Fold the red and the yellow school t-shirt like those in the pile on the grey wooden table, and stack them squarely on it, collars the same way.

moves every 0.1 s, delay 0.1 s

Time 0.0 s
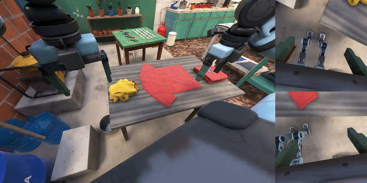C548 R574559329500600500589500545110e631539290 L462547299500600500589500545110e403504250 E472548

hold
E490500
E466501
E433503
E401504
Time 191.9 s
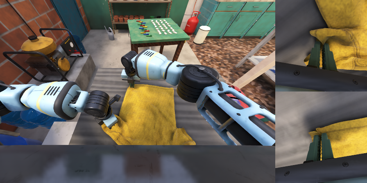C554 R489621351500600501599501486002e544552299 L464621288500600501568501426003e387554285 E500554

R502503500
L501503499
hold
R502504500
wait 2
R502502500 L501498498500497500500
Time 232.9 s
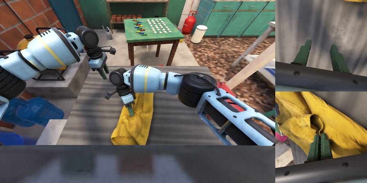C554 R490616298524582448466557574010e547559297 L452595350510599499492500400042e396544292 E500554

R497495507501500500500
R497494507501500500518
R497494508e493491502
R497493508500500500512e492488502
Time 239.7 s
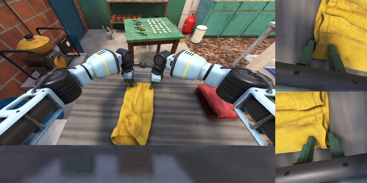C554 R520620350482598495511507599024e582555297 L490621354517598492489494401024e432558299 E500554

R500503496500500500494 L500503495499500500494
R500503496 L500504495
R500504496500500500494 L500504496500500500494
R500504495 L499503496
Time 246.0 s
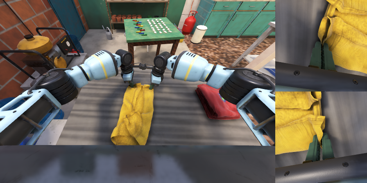C554 R520619347482598495511507599007e584554296 L490620351517598491489493401003e429558299 E500554

R499484497 L499483497502500500500
R499480494502500500500 L499480495502501499500
R499479492502500500500 L499478493502501499500
R498478489502500500500 L498476490502501500500
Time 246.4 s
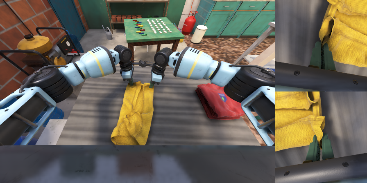C554 R520611345483598498511504599007e587551296 L489612349517598494488496401003e424555299 E500554

R497477486502501500500 L497476487502500500500
R496477482502501500500 L496477484502500500500
R495477479502501500500e510486498 L496477480502501500500e480489498
R495478476 L495478477501502500500
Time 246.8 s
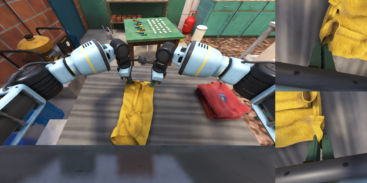C554 R518601338483598502513500599007e592546295 L487602342517599498488500401003e415551298 E500554

R495480474500501500500 L495480475
R495483472499502500500 L495482474500502500500
R494485472 L494484474500502500500
R494488474499501500500 L495488476
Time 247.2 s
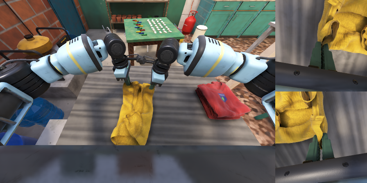C554 R515593326483598503515500599007e595542294 L485593331517599498485501401003e408548297 E500554

R496492478 L496491480499501500500
R498496487500501500500 L498495488
hold
hold
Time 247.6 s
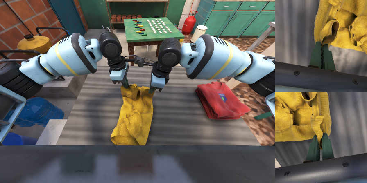C554 R514591320483598503516500599007e596541293 L484591325517599497484500401003e405548296 E500554

hold
hold
B497500500
R500500500 B487502500
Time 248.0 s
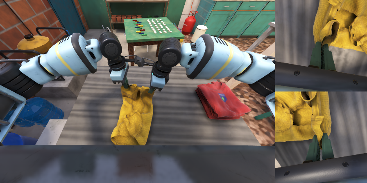C554 R514591320483598503516500599007e596541293 L484591325517599497484499401003e405547295 E500554

B471505500
B457508500
B450510500
B452509501
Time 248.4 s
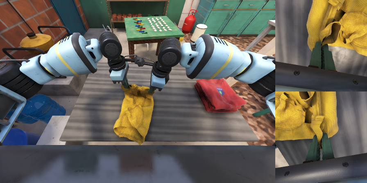C554 R514591320483598503516500599007e596541294 L484591326517599497484500401003e405548296 E500554

B462507501
B478504500
hold
hold
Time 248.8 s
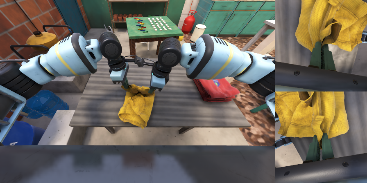C554 R514590321483598503516499599007e597541294 L484591326517599497484500401003e405548297 E500554

L500502503
hold
hold
hold
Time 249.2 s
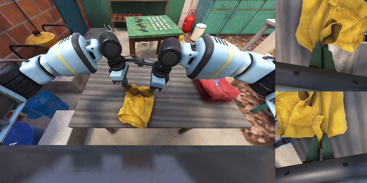C554 R514591320483598503516500599007e596541294 L484591326517599497484500401003e405548296 E500554

hold
hold
hold
hold
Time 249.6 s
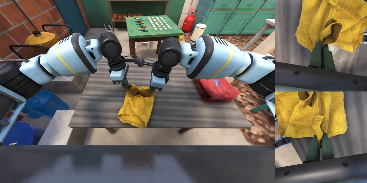C554 R514591320483598503516500599007e596541293 L484591326517599497484500401003e405548296 E500554

hold
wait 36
R499498497500501500500 L499498498501501500500
R498496493501502500500 L498496495501502500500
R496495487502504500500 L497495491502504499500
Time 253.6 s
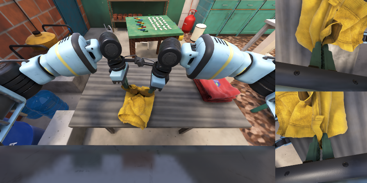C554 R514590319483598503517500599007e596541293 L484591325517599497483500401003e404547295 E500554

R495496483503505499500 L496496488503505499500
R494500480504504499500 L495500484504504499500
R495504478504502499500 L495504481505502499500
R496508478504501499500 L496508479505502499500
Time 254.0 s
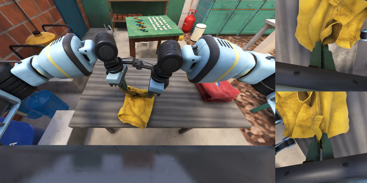C554 R512589312484598509522494597007e596540293 L482590319518598501478505403003e399548293 E500554

R496510478505501499500 L496510479505502499500
R496511478506501499500 L496511480505501499500
R496512479506501498500 L496512481506501498500
R496514480505501498500e490503504 L496514482506501498500
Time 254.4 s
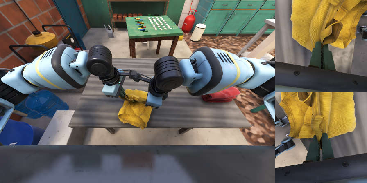C554 R510594303486597518524486596007e594542294 L480594310520598509476514404003e393551290 E500554

R496515482506501498500 L496515483506501499500
R497516483506501498500 L496517484507501499500
R497518484506501499500 L497518486507501498500
R498520487507500499500 L497520488507501498500
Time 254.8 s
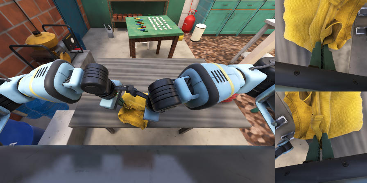C554 R508600295489596526525477594007e589546296 L478601303523596518475523406003e389556286 E500554

R498521489507500498500 L498521490507501498500
R499520492507500498500 L498520493507501498500e494511491
R499518494506500498500 L498518495507500499500e495509493
R500514497505500498500 L499514497505500499500
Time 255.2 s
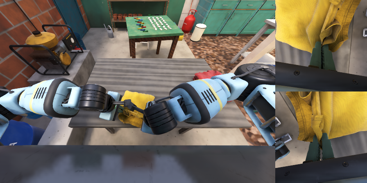C554 R507609291492593537525466591007e584552297 L478609299526593527475534409003e386561282 E500554

R500510499 L500510499503500499500
R500505500501500500500 L500505500
L500501500501500500500
hold
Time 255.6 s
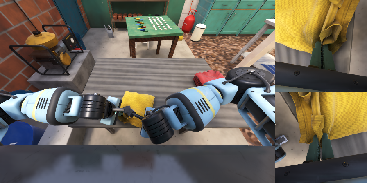C554 R507613291493591540524463590007e583553297 L478613299527591531476537410003e386563281 E500554

hold
hold
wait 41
R499499497496500501508 L499499498495500501511
R499498494491501502522 L498498496491500503525
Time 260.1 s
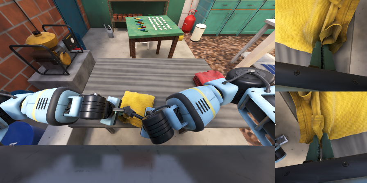C554 R507613291493592539524464590007e583553297 L477613298526592530476537410003e386563281 E500554

R499497493488501503500e510496498 L498497494488500504500
R498498493487500503517 L499498492487500504521
R497498492487500504500 L498498491486500503500
R497498491486500504512 L498498491486500503512
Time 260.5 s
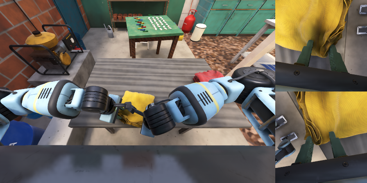C554 R506611287489597523526481595042e587553295 L477611296521597513474519405042e388560284 E500554

R497498491487500503500 L497498491487500503500
R498498492489500503500 L498498491489500503500
R498499493494500502500 L498499493
R499500495 L499500496498500501500
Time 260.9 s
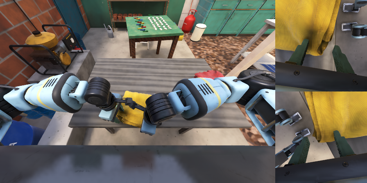C554 R505611284484598506527499596054e590554294 L476611292517598496474501404053e390559285 E500554

hold
hold
hold
R500493500 L500494500
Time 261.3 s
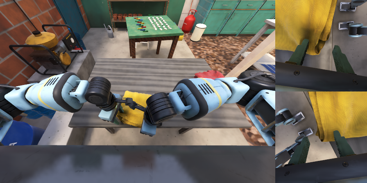C554 R505611283484598505527499596054e590554294 L475611291517599495474500404053e390560285 E500554

R500484501 L499486500
R500476502 L498476500
R500472505499500499500 L495470500
R500475512498500497500 L490466501e490479499
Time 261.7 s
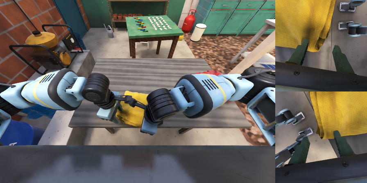C554 R505603283484598505526499596054e590549295 L475603291517599496474500404053e389555286 E500554

R499481520497499495497 L483466502e486477495
R499486530496499494500 L474467503
R499488539496499493500 L466470504
R499492541496499493500 L464474505
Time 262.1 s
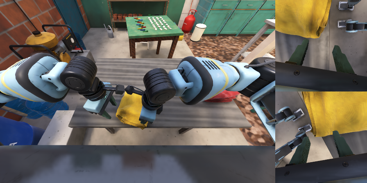C554 R505595294491600500526503597051e586543297 L466589292516599496474500404053e380546281 E500554

R498495539496499494500e485490505 L464478504500499500500
R498497535497499496500 L467483503500494502500
R498499530498500498500 L470487503500488503500
R497502526498500500497 L472490502499485504500
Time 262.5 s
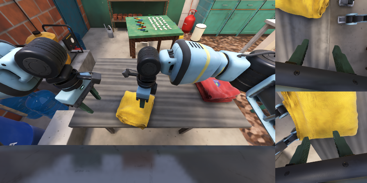C554 R504593309498600494524507597051e581540299 L451581294515599497479500402053e370542271 E500554

R497502525498500500500 L472490502499484505500
R497502524498500500500 L472491502500484505500
R497503523 L473492502500484505500
R497505521499500501500 L474494501500484505500
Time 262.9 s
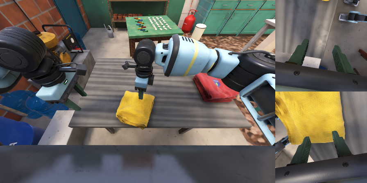C554 R503594320498599490524510596048e577542300 L439576295509600499503499400053e365539264 E500554

R497507520498500501500 L475495501500484505500
R497508517 L477497501500485504500
R497509513499500501500 L480498501499487504500
R498507509 L486498500499490503500
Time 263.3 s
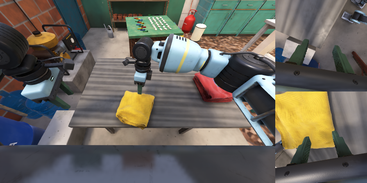C554 R502597327497599487524513596048e572544300 L429575296503600500526500403053e361538259 E500554

R500505506499500500500 L491499500500493502500
R500503503 L495500500
hold
hold
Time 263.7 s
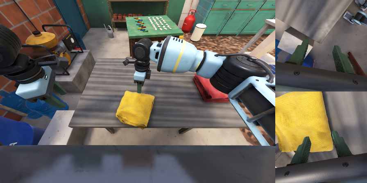C554 R502599330497599486524515596048e571545300 L425574296500600500534500406053e360537257 E500554

hold
R500503500
R499506499e500500500
R498511498e500502500 Le501496499
R498515498501501500500
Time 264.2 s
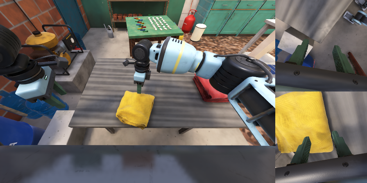C554 R501601329497599486524514596048e571545300 L425574296500600500534500406053e360537257 E500554

R498519498
R499521498 L500500500
R499522498
R499521499
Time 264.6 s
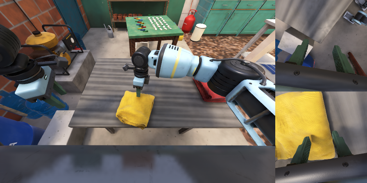C554 R501609329497599487525514596048e570550300 L425574296500600500534500406053e360536257 E500554

R499520499
R499517499
R500513499500500501500
R500509500500500501497
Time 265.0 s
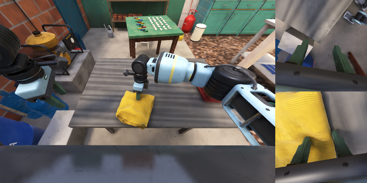C554 R500617328497599487525514596048e570554299 L425574296500600500534500406053e360536257 E500554

hold
R500502500
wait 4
R500501500
R500502500
R500503500
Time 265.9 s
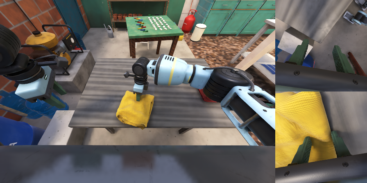C554 R500619328496599486525514596045e570555299 L425574296500600500534500406053e360536257 E500554

R500503500
hold
R500503500
hold
R500503500
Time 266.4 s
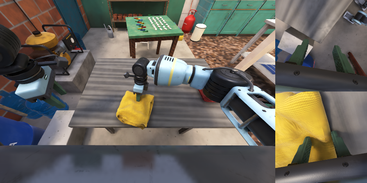C554 R500619328496599486525514596045e570555299 L425574296500600500534500406053e360536257 E500554

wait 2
R501504501501500499493
R501504502
R501503503501500500490
R502504505
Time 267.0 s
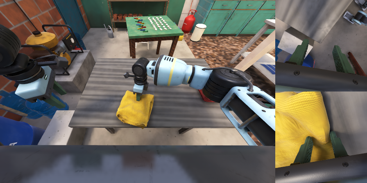C554 R500619329496599486525514596032e570555299 L425574296500600500534500406053e360536257 E500554

R502505506501500500494
R502504505
R502505505501500499492
R502505505
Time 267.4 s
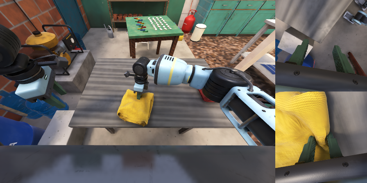C554 R501619330496599486525514596020e569555299 L425574296500600500534500406053e360536257 E500554

R502505505501500499493
R502504505
R502504505501500499494
hold
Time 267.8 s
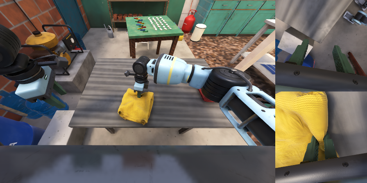C554 R501619332496599486525514596008e569555299 L425574296500600500534500406053e360536257 E500554

hold
hold
hold
R501503501
hold
hold
hold
R501504501
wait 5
R501503501
hold
R501504501
hold
hold
hold
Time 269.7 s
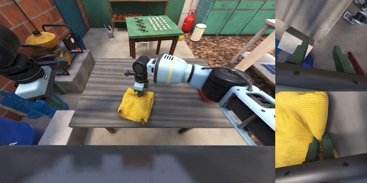C554 R501619332496599487525514596008e568555299 L425574296500600500534500406053e360536257 E500554

hold
R501503501
hold
hold
R501504501
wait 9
R501503501
hold
R501504501
hold
hold
hold
hold
hold
hold
R501503501
hold
R501504501
hold
hold
hold
hold
hold
hold
R501503501
hold
R501504501
hold
hold
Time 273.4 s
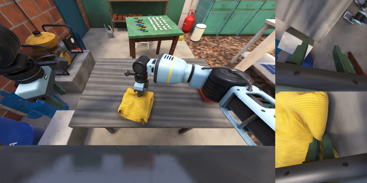C554 R501619332496599487525514596008e569555299 L425574296500600500534500406053e360536257 E500554

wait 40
R501503501
R501500501
R500495501
R500487500
R499479498502500499500
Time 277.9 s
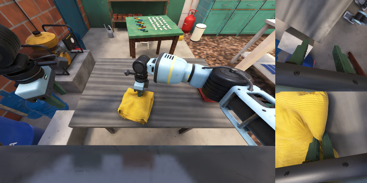C554 R501617332497599487525513596008e569553299 L425574296500600500534500406053e360536257 E500554

R499474496504500499500
R498472494504499499500
R498472492504499499500
R498473492504499499500
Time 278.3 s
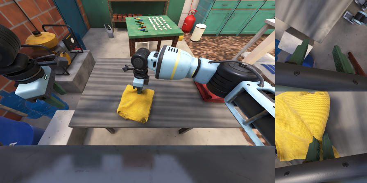C554 R501605329498600493524507597008e571548300 L425574296500600500534500406053e360536257 E500554

R498473492505498499500e505482501
R498473491506498499500e504481501
R498473490506498498500e502481501
R498474491505497498500e500483501
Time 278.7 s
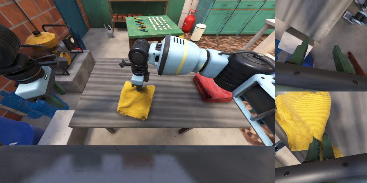C554 R500593326500600502521498598008e573540300 L425574296500600500534500406053e360536257 E500554

R499473491505497499500e502483500
R499473491506498499500
R500472491507497499500
R500473491507496499500
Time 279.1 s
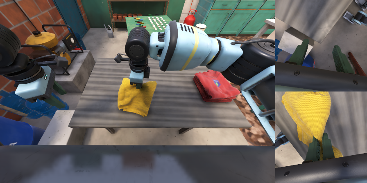C554 R499582322502599511517489598008e574533300 L425574296500600500534500406053e360536257 E500554

R500472493508496499500
R500472493508496498500
R500472494508496499500
R500472496508496499500
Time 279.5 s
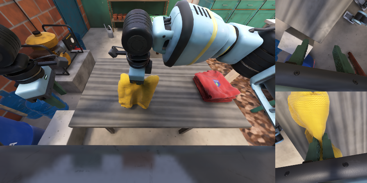C554 R499569319502597523511477597008e574525300 L425574296500600500534500406053e360536257 E500554

R501471498509495499500e501479497
R501471499509495499500e502477495
R502473500509495499500
R502476500508496500500
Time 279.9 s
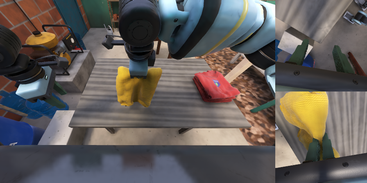C554 R500557318502593536504464593008e575517298 L425574296500600500534500406053e360536257 E500554

R502481501506497500500
R502488501504498500500
R501494500
R500498500
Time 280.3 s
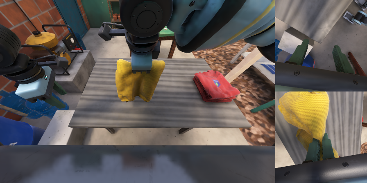C554 R500551318500591542501458591008e577514297 L425574296500600500534500406053e360536257 E500554

hold
hold
hold
hold
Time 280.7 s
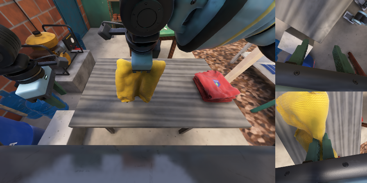C554 R500551318500591542501458591008e576513297 L425574296500600500534500406053e360536257 E500554

hold
hold
hold
hold
